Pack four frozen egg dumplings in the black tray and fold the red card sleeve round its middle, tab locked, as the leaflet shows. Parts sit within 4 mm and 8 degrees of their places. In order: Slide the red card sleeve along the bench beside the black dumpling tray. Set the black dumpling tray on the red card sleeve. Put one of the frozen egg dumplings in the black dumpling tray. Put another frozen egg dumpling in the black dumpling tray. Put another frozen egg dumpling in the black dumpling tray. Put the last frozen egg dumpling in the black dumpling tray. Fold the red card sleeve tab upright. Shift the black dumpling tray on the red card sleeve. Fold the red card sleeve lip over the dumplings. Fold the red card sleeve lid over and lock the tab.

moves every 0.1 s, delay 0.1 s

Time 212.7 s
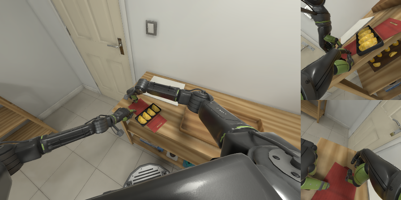C550 R470642366501600499429501570010t517529607i518564608m507543574r490540566l478539560e557586319 L466649335517595526450531419000t532422594i529390622m505460564r490462559l478462554e388585260 E486550

R502512499502500502500
R502510499502500502500 Li500514503
R502509499502500502500
R503505497
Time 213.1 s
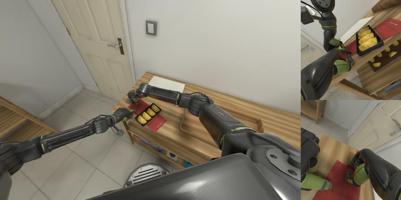C550 R470647366498600502429497570010t517529607i518564608m507543574r490540566l478539560e558589317 L466650335516595526450531419000t532422594i529390621m505460564r490462559l478462554e388585260 E486550

R504501496502500502500 L499508496i499514504
R504499495503500503500 Li499515504
R504498495503500503500
R504498496502500502500
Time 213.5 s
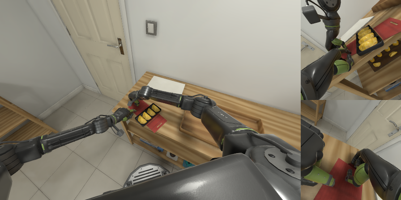C550 R471647365495600506429492570010t517529607i517565608m507543574r490540566l478539560e562591315 L466650335516595526450531419000t532422594i529390621m505460564r490462559l478462554e388585260 E486550

R504499497501500502500
R504499496500500501500 Li498516505
R505499495499500499500
R505500495499500498500
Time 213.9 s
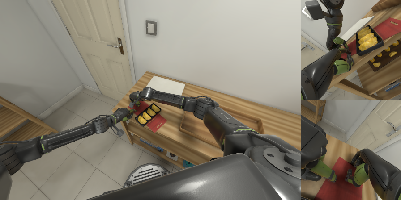C550 R473647363494600506429491570010t517529607i517566608m507543574r490540566l478539560e564592315 L466650335517595526450531419000t532422594i529390621m505460564r490462559l478462554e388585260 E486550

R505500496499500498500
R504500496
R503500497499500499500i500498499
R502501498498500499500
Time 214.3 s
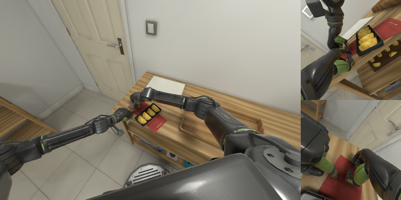C550 R474647362496600505429494570010t517529607i518565608m507543574r490540566l478539560e565592315 L466650335517595526450531419000t532422594i528390621m505460564r490462559l478462554e388585260 E486550

R500501499497500498500
R499502500498500497500
R499502500498500498500
R499501501
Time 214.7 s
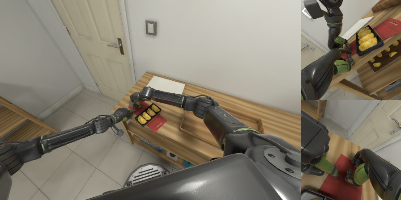C550 R474648362499600501429498570009t517529606i518563607m507543574r490540566l478539560e563591315 L466650335517595526450531419000t532422594i528390621m505460564r490462559l478462554e388585260 E486550

Ri500501501 Li499516504
hold
hold
R500496500501500500500i499502501
R500490500502500501500i499502502
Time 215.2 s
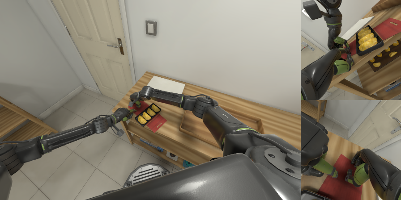C550 R474647362499600501429498570009t517529606i518564607m507543574r490540566l478539560e563590316 L466650335517595526450531419000t532422594i528390621m505460564r490462559l478462554e388585260 E486550

R501485499502500502500i499502501 Li500515505
R502482498e507492503
R502478498501500501500i500500499e506490505
R503476497e506491504 Li499515504
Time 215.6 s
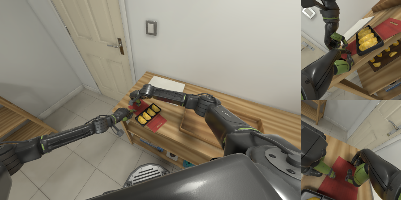C550 R474640362497600504429495570010t517529607i517565608m507543574r490540566l478539560e566588317 L466650335517595526450531419000t532422594i529390622m505460564r490462559l478462554e388585260 E486550

R509478491499500501500e513493501 Li499516504
R516480484499500502500e522494498
R528488473498500503500 Li499515504
R536495464498500504500
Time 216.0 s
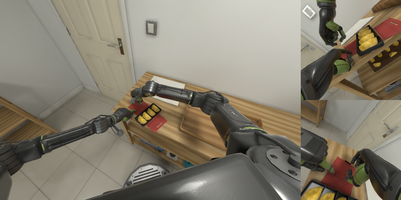C550 R481632355494600502429494570010t517529607i517565607m507543574r490540566l478539560e576586315 L466650335517595526450531419000t532422594i529390622m505460564r490462559l478462554e388585260 E486550

R542499458498500505500
R544500456497500505500
R544500455497500505500
R544501456497500505500 Li499515504
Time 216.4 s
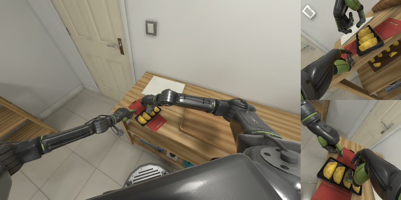C550 R499632337486599500430491571010t517529607i517565607m507543574r490540566l478539560e598586303 L466649335517595526450531419000t532422594i529390622m505460564r490462559l478462554e387585260 E486550

R541504459497500505500e546482465
R536508463497500504500
R526519472498499503500 Li499515503
R516528482
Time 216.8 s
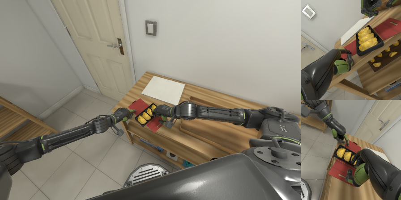C550 R514636322480598497430488571010t517529607i517565607m507543574r490540566l478539560e614579289 L466650336516595526450531419000t532422594i529391621m505460564r490462559l478462554e387585260 E486550

R508526492499500501500
R502516497 Li499515504
R500507499 Li499516504
hold
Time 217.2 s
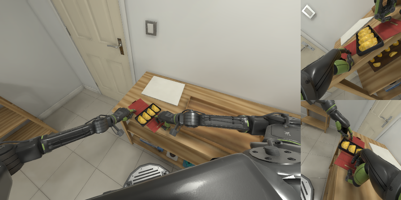C550 R516644319479598496431488571010t517529607i517565607m507543574r490540566l478539560e615581286 L466650335516595526450531419000t532422594i529391621m505460564r490462559l478462554e387585260 E486550

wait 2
Li499516505
hold
R498499500
Li499515505
hold
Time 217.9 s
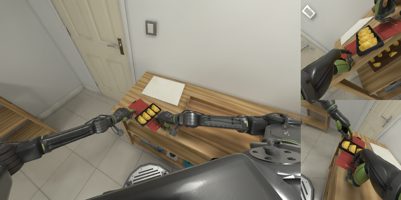C550 R516644320479598496431488571010t517529607i517565607m507543574r490540566l478539560e615582287 L466650336516595526450531419000t532422594i529390622m505460564r490462559l478462554e387585260 E486550

Li499515504
Li499514504
R500498500
R500490500
R498481501
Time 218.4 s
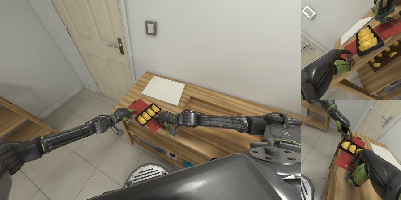C550 R516643320479598496431488571010t517529607i517565607m507543574r490540566l478539560e615581287 L466650335517595526450531419000t532422594i528390622m505460564r490462559l478462554e387585260 E486550

R493475506500500499500
R487475513499500499500
R476482525498500498500 Li500514503
R466491535497500497500
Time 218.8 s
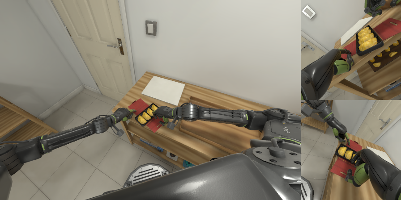C550 R510634326481598495431490571010t517529607i517565607m507543574r490540566l478539560e611581294 L466650336516595526450531419000t532422594i528390622m505460564r490462559l478462554e387585261 E486550

R458496540496499497500e454511541
R455498542496499496500
R455498540496500496500
R455498535496500497500
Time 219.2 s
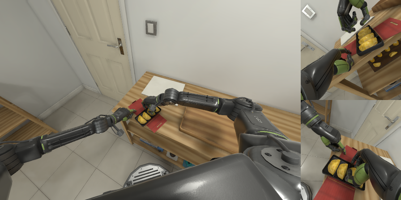C550 R492633343486598487429499571010t517529607i517565607m507543574r490540566l478539560e590584310 L466650335517595526450531419000t532422594i529390621m505460564r490462559l478462554e387585260 E486550

R455499532497500497500 Li499515504
R456500530497500496500
R460502525497500497500
R467505519498500498500
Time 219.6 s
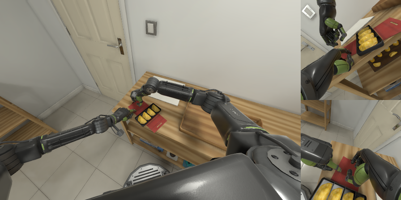C550 R474633355492598481429507570010t517529607i517565607m507543574r490540566l478539560e566584319 L466650335516595526450531419000t532422594i529390621m505460564r490462559l478462554e388585260 E486550

R478515512499500498500 Li499515505
R487523507
R495521503500501500500 Li498515505
R500513501
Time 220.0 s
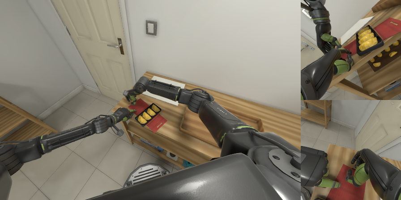C550 R466641359494598479429510570010t517529607i517565607m507543574r490540566l478539560e556586319 L466649335517595526450531419000t532422594i529390621m505460564r490462559l478462554e388585260 E486550

R502506500
hold
Li499515504
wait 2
R500499499 Li499515504
R500501499e499497501
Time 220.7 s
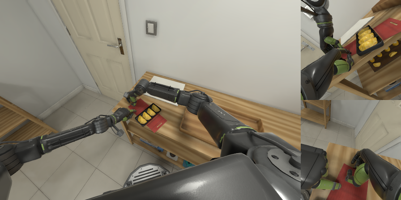C550 R467642359493598480429510570010t517529607i517565607m507543574r490540566l478539560e556587318 L466649335517595526450531419000t532422594i529390621m505460564r490462559l478462554e388585260 E486550

R500503498500499500500
R500504499
R500505499 Li499515504
R500504499
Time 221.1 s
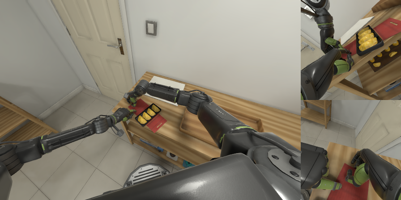C550 R466644359493598480429510569010t517529607i517565607m507543574r490540566l478539560e555587318 L466650335517595526450531419000t532422594i529390621m505460564r490462559l478462554e388585260 E486550

R501504499
R501504500
R501504500
R500504499
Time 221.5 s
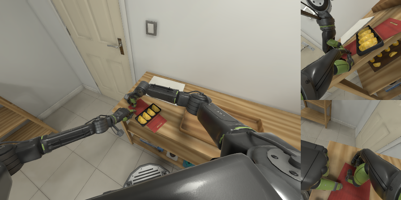C550 R466646359493598480429510570010t517529607i517565607m507543574r490540566l478539560e555588318 L466650335517595526450531419000t532422594i529390621m505460564r490462559l478462554e388585260 E486550

R500504499
R501504499
R501504500
R501499499
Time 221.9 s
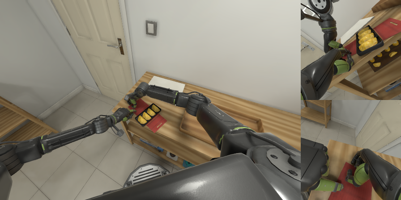C550 R466648359493598480429510570010t517529607i518565607m507543574r490540566l478539560e554589317 L466650335517595526450531419000t532422594i529390621m505460564r490462559l478462554e388585260 E486550

R501498499i500500501
hold
R500499500
hold
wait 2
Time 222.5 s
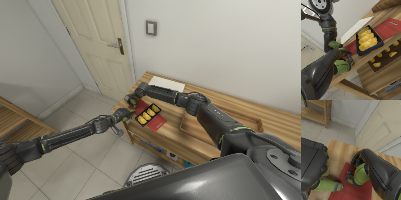C550 R466648359493598480429510570010t517529607i518564608m507543574r490540566l478539560e554588317 L466650335517595526450531419000t532422594i529390621m505460564r490462559l478462554e388585260 E486550

R501499498
R503500497
R504500496
R504500497
R503500497
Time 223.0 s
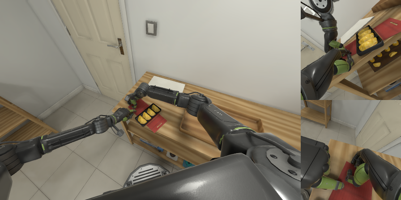C550 R467648358493598480429509570011t517529607i517566608m507543574r490540566l478539560e556589317 L466650335517595526450531419000t532422594i529390621m505460564r490462559l478462554e388585260 E486550

hold
Ri500497499
Ri500496499
Li498515503
R502500499
R502498499i501495499
R502494498 Li498516504
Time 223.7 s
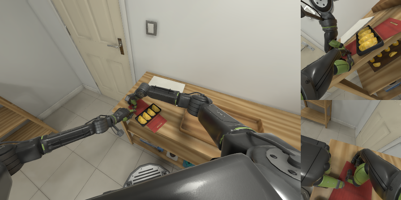C550 R467648357493598480429509569011t517529607i517567609m507543574r490540566l478539560e556589317 L466650335517595526450531419000t532422594i529390621m505460564r490462559l478462554e388585260 E486550

R502490498i501494498 Li499515504
R503487497
R504484496i501493497 Li499515505
R506483494
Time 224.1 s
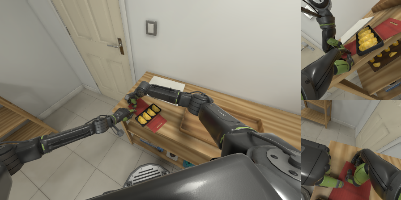C550 R468644357493598480429510570009t517529607i518564608m507543574r490540566l478539560e558587318 L466650335517595526450531419000t532422594i529390621m505460564r490462559l478462554e388585260 E486550

R506482494i500501500
R506484494i499503501 Li498516505
R506486494i499504501
R506489494 L499508497
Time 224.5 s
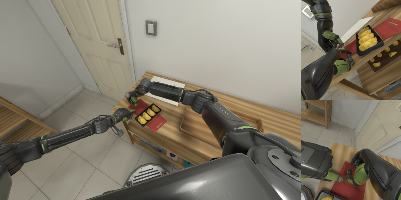C550 R470637355493598480429509570009t517529607i518563607m507543574r490540566l478539560e562585319 L466650335517595526450531419000t532422594i529390621m505460564r490462559l478462554e388585260 E486550

R505491494
R504494496
Li499515504
R498503502
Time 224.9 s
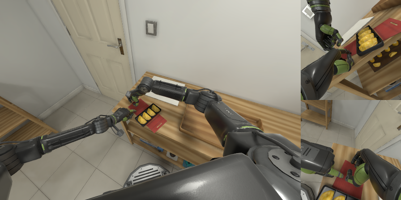C550 R472634353493598480429509570010t517529607i518565608m507543574r490540566l478539560e564584319 L466650335517595526450531419000t532422594i528391622m505460564r490462559l478462554e388585260 E486550

R494508506
R492510507
R492508508501500499500 Li499514503
R495500510505500496500
